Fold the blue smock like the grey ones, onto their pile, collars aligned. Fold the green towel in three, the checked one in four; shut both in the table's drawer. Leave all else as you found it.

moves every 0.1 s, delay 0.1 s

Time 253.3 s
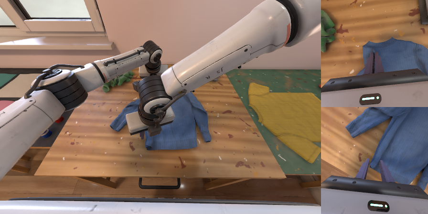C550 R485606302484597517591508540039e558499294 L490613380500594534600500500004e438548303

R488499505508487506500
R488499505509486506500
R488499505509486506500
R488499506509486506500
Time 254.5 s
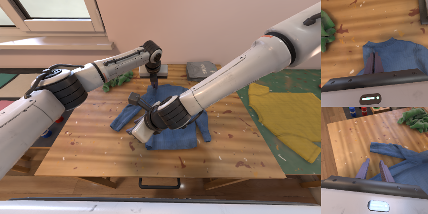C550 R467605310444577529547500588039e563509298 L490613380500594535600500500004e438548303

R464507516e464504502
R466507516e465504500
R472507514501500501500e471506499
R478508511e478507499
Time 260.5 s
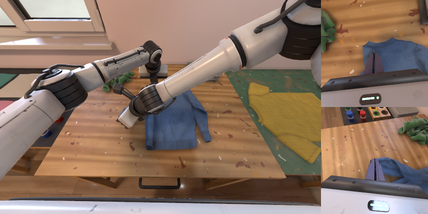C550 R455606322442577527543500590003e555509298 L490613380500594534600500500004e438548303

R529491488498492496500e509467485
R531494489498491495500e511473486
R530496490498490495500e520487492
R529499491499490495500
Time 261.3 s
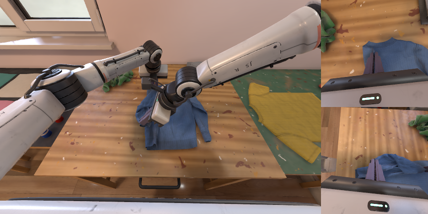C551 R481602313447584509517500598003e577502293 L490613380500594535600500500004e438548303

R529512496500491495500
R526515497500492496500
R515517498500494496500
R502517499500497497500
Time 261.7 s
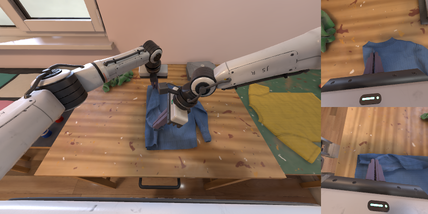C550 R495607311452588501502500600003e589511292 L490613380500594535600500500004e438548303

R494514499
R491510499500500499500
R493506500
R497502500
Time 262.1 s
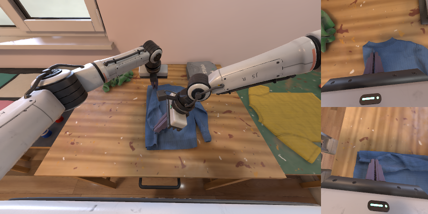C551 R493613311455589500501500600003e585512294 L490613380500594534600500500004e438548303

hold
hold
R500500500500500500510 L501500500
R500500499500500500507 L502500500500500500510
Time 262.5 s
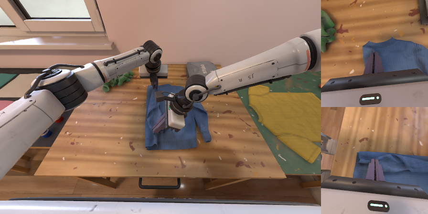C550 R492613311455589500501500600003e585513295 L491613380500594534600500500004e438548303

R500500498 L503500500
R500500497500500500517e497496500 L505500500500500500524
R500500497 L506500500
R500499496500500500520 L506500499500500500512
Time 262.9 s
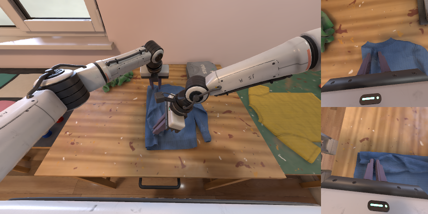C551 R492613310455589500501500600010e584512295 L492613380500594534600500500028e440548303

R501496495 L506496499
R503491496500500500525 L506490498
R509481498500501500500 L505479495
R516475499499504500500 L502472491499501500500
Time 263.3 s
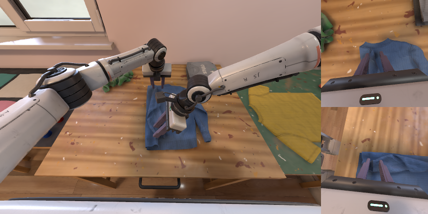C551 R494610308455589500501500600035e585510294 L495610379500594534600500500040e442547303

R525479503498509499500 L497477486498501500500
R531488506496514499504 L493488480498500500497
R534493507495517498500e527497482 L492494478498500500500
R534494507496518498500e530506482 L492495478497500500496
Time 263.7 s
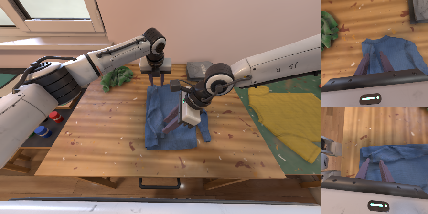C551 R505603310456590504517504598039e595505287 L493602373501594533600500499040e436543303

R534494507496517498500e532512482 L492495477497500500500
R535495508496517498504e530511481 L492494478497500500500
R535494508496517498500e527511480 L491495478497500500500
R534494508496517498500e524509480 L491495477497500500500
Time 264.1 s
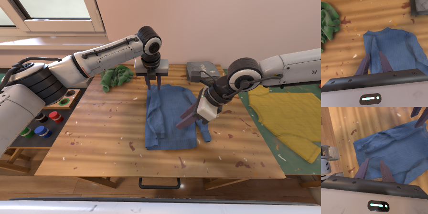C551 R520600313460591510543509590043e609508279 L490599363501596529600500499036e427544303

R533495510496517498500e518504482 L493495477497500501497
R530495513497517498503e513503485 L495496476496500501500
R523497520498517498500e505502494 L499498473495500500500
R516500528500518498500 L504500470495500500500
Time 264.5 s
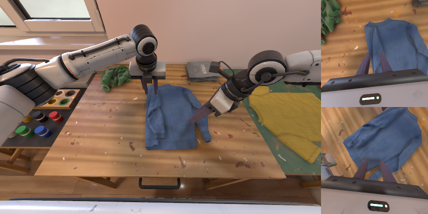C550 R534597318465593515565512575046e617511270 L487597352500597525600500499033e421543301

R512501531501518498500 L506502468495499500500
R511502531501517498500e493504510 L507502468495500500500
R511501532501517497500e492505512 L507501468494500500500
R512501532501518497504e489499512 L507501469494500500497
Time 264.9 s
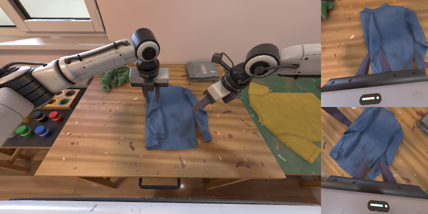C550 R539598332473593524583510555046e616512273 L490598338501598518600500499033e420545301

R512501532501518498500e487496512 L506501469494500500500
R512501531501518498500 L507502468495500500500
R510501532501517498500 L509502468495500501500e503498501
R507502532501516498500 L512503470495500501500e506490503
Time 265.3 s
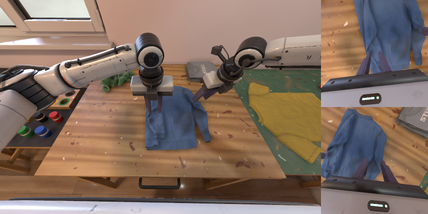C550 R545598346484594530595506531050e611511278 L493598324501599511600500499030e420547301

R501505531501512498500 L522505474495500500500e517491505
R495507530501509498500 L532508476496500500500e528500505
R492508531501508498500 L537509478497500500500
R491507531501508498500 L537509478497500500500
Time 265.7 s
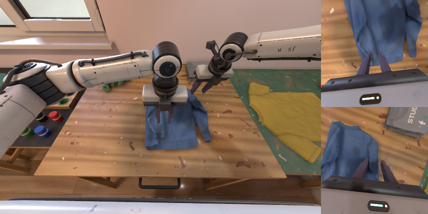C551 R544600359492594533599504514050e601511286 L504600313500600505600500499030e428544303

R491508531501508498500 L537509478
R491508530501507498500 L537510478498500499497
R492510525501506499500 L535513481498500499497
R493513520501504499500 L531516486
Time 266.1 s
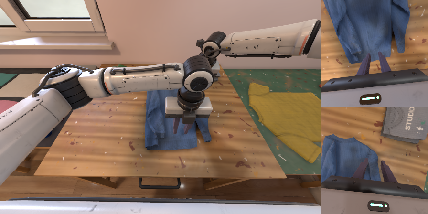C551 R540604372498594534600501502050e588516294 L520605303500600501600500499030e444547303

R495514513501502499500 L526518491
R497514507 L520517495
R499511504 L514514497
R499508502 L511511498
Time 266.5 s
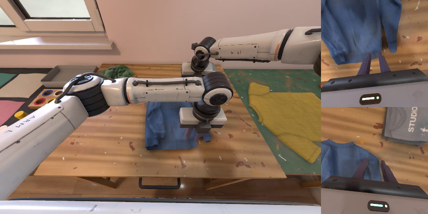C550 R538610377500594534600500499050e581521298 L530612300500600500600500499027e455550300

R499504501
hold
R500500500
L500500500
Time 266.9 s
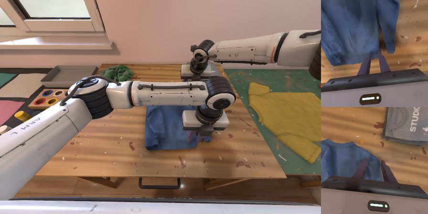C550 R538612378500594534600500500050e581522298 L532614300500600500600500499027e457551300

R500501500 L500501500499500500500
R500507501 L500505500
R499514502 L500510500
R499517502 L499512500
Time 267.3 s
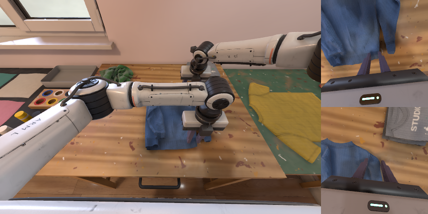C550 R538614378500594534600500499050e580523299 L532616300500600500600500499027e457552299

R499516502 L499511500
R499512502 L500508500
R499507502500500500497 L500504500
R500506500500500500496
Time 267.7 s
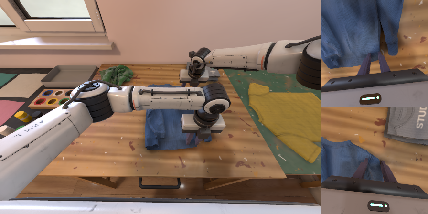C550 R537619380500594535600500499049e579527300 L532620300500600500600500499027e457554299

R501505500500500500509
hold
hold
R501505499
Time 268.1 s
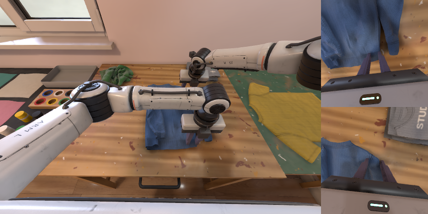C550 R537618380499594535600501500046e579527300 L532620300500600500600500499027e457554299

hold
hold
R501504499499500499495 L500503500500500500497
R500504499
R498505499499500500490 L499502500500500500495
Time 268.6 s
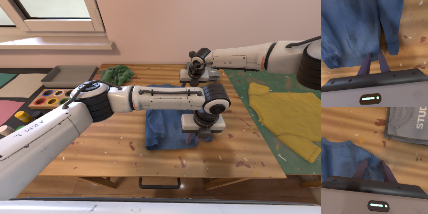C550 R537618379500594535600500499048e579527300 L532619300500600500600500499024e457554299

R498505499 L498502500
R497504499499500499490 L498503500500500500497
R496505499 L498503500
R497505499 L498503500500500500497
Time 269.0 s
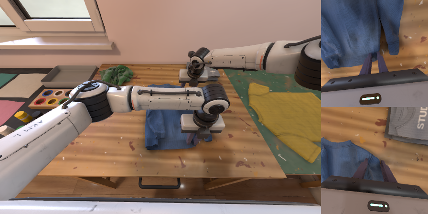C550 R536618379500594535600500499048e578527300 L532619300500600500600500499019e456554299

R497505499 L497503500
R498505499500500500490 L497503500499500500497
R497505499500500500490
R498505499499500499490 L498503500500500501497
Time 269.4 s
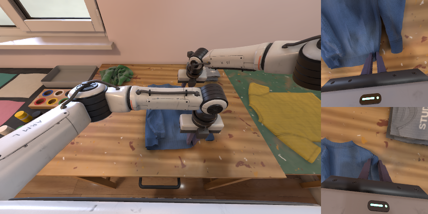C550 R535618380499594535600501499028e577527300 L531619300501600500600499499013e455554300

R498506499 L497503500
R498506499499500500496 L497503500500500500497
R497506499
R498505499499500499496 L498503501
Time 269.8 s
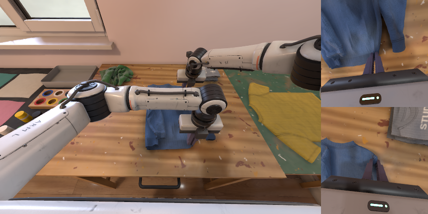C550 R534618380500594535600501499014e576528301 L530619300501600500600499499005e455554300

R497506499 L497503501
R497506499500500500497 L497503500499500501497
R496506499 L497504500
R497505499499500500495
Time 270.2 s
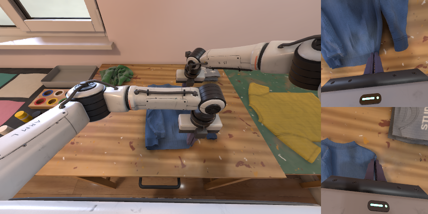C550 R533618380500594535600500499006e576528301 L530620300501600500600499499003e454554300

R496506499 L497503500
hold
R497505499 L497503500
hold
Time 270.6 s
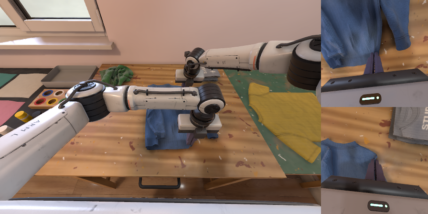C550 R532618380500594535600500499004e575528301 L529619300501600500600499499003e454554300

hold
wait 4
R498502499 L498501501
R497498499 L498497501
R497493500 L498493500
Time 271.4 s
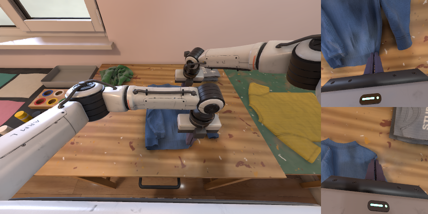C550 R532618379500594535600500499004e574528301 L529619300500600500600500499003e454554300

R497488500 L498490500
R497488500 L498491500
R498491500 L498493500
L499496500
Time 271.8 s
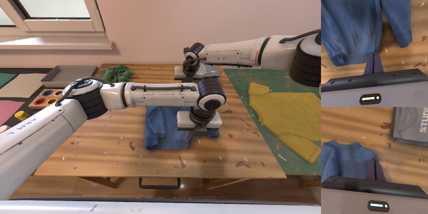C550 R530614379500594534600500499004e574525300 L528615300500600500600500499003e453553300

R500498500
R500500500
hold
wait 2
R497496500 L499498500
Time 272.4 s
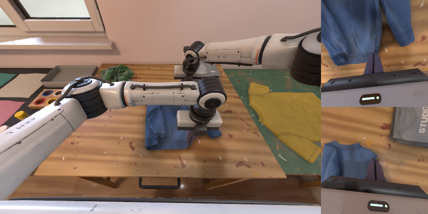C551 R530613379500594534600500499004e574525300 L528615300500600500600500499003e453552300

R493490500 L497495500
R488486500 L494492500
R484486500 L492492499
R480488500 L491493499
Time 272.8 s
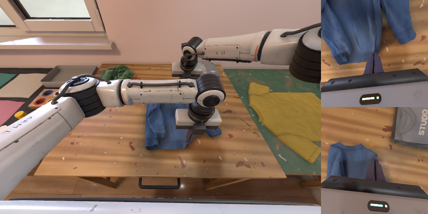C550 R526609379500594534600500499004e573523300 L526612300500600500600500499003e451552301

R479493500 L490496499
R478499500 L489500500
R478505500 L489503499
R478510500 L489505499
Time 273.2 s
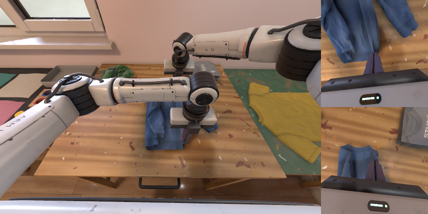C550 R517607379500594534600500499004e566523301 L522611299500600500600500499003e447551301

R480513500 L491507499
R485513500 L492507500
R490511501 L495506500
R495506500 L497503500
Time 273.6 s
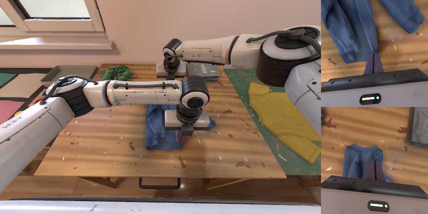C551 R509612379500594534600500499004e558527302 L518614299500600500600500499003e443553301

L499501500
hold
hold
L499500500500500500510
L497500501501500500514
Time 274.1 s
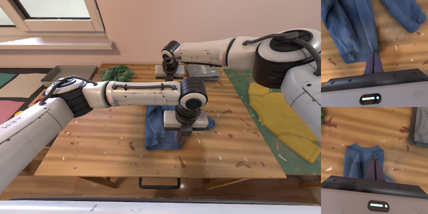C551 R508613379500594534600500499004e557528302 L517614299500600500600500499003e442553301

L495499501
L494499500500500500529
L493497500
R501501501 L492494500500502500510
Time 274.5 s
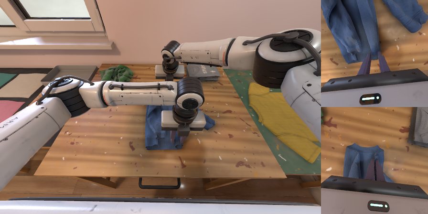C550 R509613379500594534600500499004e557528302 L515614299500600500600500499032e440553302

R503501501 L494484501501506500500
R504500500 L498476502502509499500
R503500500 L505481504505512498500
L511492507508513497500
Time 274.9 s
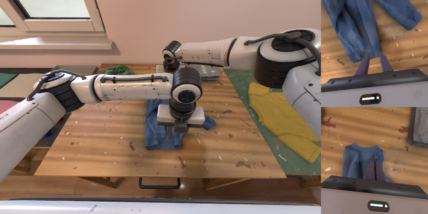C551 R510613379500594534600500499004e558528302 L513606300502600503599499489036e438550302

R501501500 L513497508509514496500
L514498508509514495500
R501500500 L514498508509514495500
L514498507509514496500
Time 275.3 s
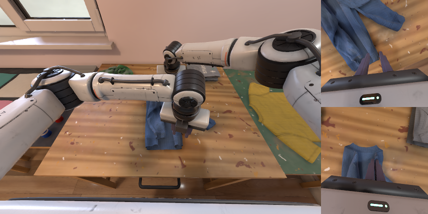C550 R510613379500594534600500499004e558528302 L519605303510598515595496468036e439547303

R501500501 L514498508509514496500
R501501500 L514497508509514495500
R501501500 L514497508508514495500
L514498508508514495500
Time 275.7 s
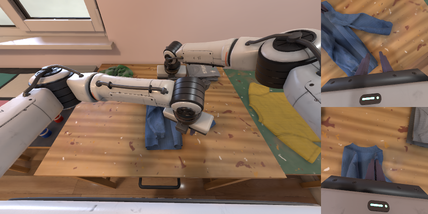C550 R511613379500594534600500499004e559528302 L526604307522594526584496446036e438546303

R501501500 L514498508509513495500
R501501500 L514498508509513495500
L515498508508513496500
R501500500 L518500509507512496500
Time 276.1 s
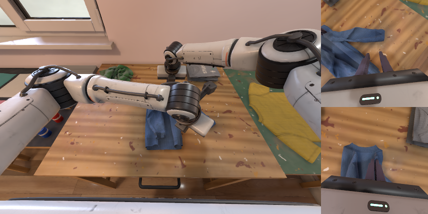C550 R511613379500594534600500499004e559528302 L532603310532589532573498431036e436546303

L526502514505507498500
L533505517502502499500
L535507518
L533507517
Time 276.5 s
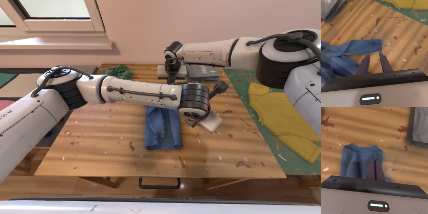C550 R511613379500594534600500499004e559528302 L544604316537586534566501425036e442547303

R500500500 L527507514
L521509511
L513510508
L507509505
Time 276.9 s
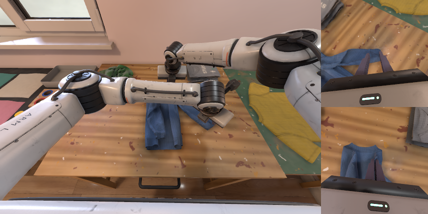C550 R511613379500594534600500499004e559528302 L554608322537587533566500425036e453548301

L503505502
L501502500
hold
hold
L499501500
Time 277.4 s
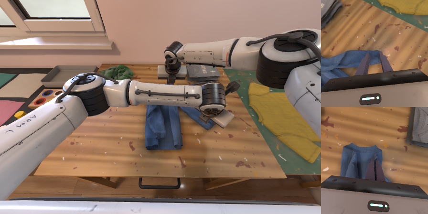C550 R511613379500594534600500499004e559528302 L556610323538586534566500425036e455549300

L498507501
L497514502
L496517502
L496512502
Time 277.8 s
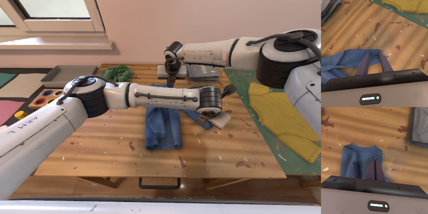C550 R511613379500594534600500499004e559528302 L555614324538586534566500425036e454551300

L497502501
hold
L500500500
L500503500
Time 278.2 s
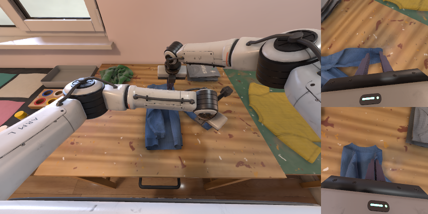C550 R511613379500594534600500499004e559528302 L554616324538586534566500425036e453552300

L500504499
L500503500
L500503500
hold
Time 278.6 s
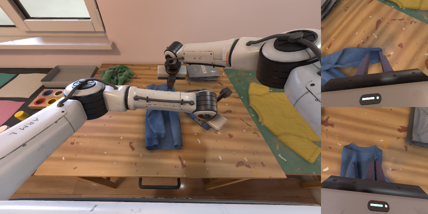C550 R511613379500594534600500499004e559528302 L554617324538586534566500425036e453553300

L500501500
L500501500500500500497
L500502501
L499502501500500500491
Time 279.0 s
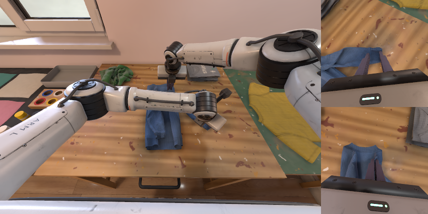C550 R511613379500594534600500499004e559528302 L554618324538586534566500425034e453553300

L499501501
L499501501500500500496
L499502502
L498503502500500500495
